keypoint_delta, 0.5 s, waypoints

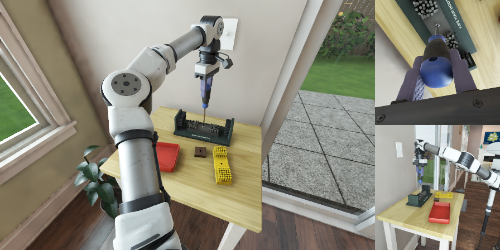R 76 283 575, 0 100 1, -57 1 -82, 32. Base. Head -14 38. Camera 503, 0 62 78, 100 0 0

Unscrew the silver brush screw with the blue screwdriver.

R502501501512500449489500552 B500500500 E501500
